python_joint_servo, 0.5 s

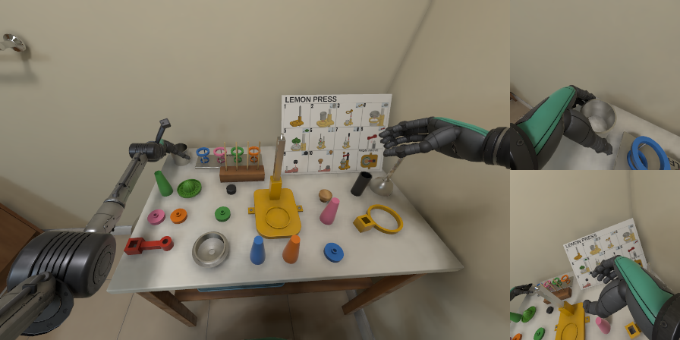R joints 8 33 37 129 69 -82 52, 459 -326 295, 35 75 -56, 90 -43 -1, 49, tips 15 15 124, 21 79 125, 4 79 125, -12 80 122, -27 82 109. L joints 57 11 -11 43 12 -36 61, 788 254 51, 47 -47 -75, -71 -70 -1, 95, tips 15 9 124, 21 -101 126, 4 -102 125, -13 -103 122, -28 -100 105. Torso joints 227. Base. Camera 151 -7 523, 73 -7 -68, -8 -100 1
right.servo_j([0.144, 0.574, 0.654, 2.253, 1.200, -1.435, 0.902])
right.gripper.move(0.049)
right.move_thumb(0.015, 0.015, 0.124)
right.move_index(0.021, 0.079, 0.125)
right.move_middle(0.004, 0.079, 0.125)
right.move_ring(-0.012, 0.080, 0.122)
right.move_little(-0.027, 0.082, 0.109)
left.servo_j([0.987, 0.188, -0.196, 0.747, 0.202, -0.636, 1.058])
left.gripper.move(0.095)
left.move_thumb(0.015, 0.009, 0.124)
left.move_index(0.021, -0.101, 0.126)
left.move_middle(0.004, -0.102, 0.125)
left.move_ring(-0.013, -0.103, 0.122)
left.move_little(-0.028, -0.100, 0.105)
torso.move(0.227)
base.move(0.000, 0.000, 0.000)

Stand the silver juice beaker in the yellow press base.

right.move_middle(0.004, 0.080, 0.125)
right.move_little(-0.027, 0.082, 0.110)
left.servo_j([1.002, 0.177, -0.198, 0.711, 0.192, -0.616, 1.062])
left.gripper.move(0.085)
left.move_thumb(0.015, 0.003, 0.125)
left.move_index(0.021, -0.100, 0.126)
left.move_middle(0.004, -0.097, 0.125)
left.move_ring(-0.013, -0.098, 0.122)
left.move_little(-0.028, -0.095, 0.107)
